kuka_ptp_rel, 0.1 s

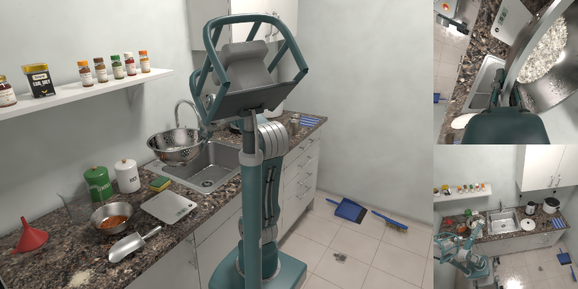R joints 27 -15 109 20 77 26, 350 -91 1200, 31 21 -93, 76 52 38, 5. Base. Camera -399 669 1704, 60 -68 -42, -77 -63 -7

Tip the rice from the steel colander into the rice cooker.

PTP_REL {A1 0.10, A2 0.05, A3 -0.05, A4 0.03, A5 0.05, A6 -0.09}
GRIP(0.0)
SET_base({forward 0.0, left -8.6, turn_left 0.00})
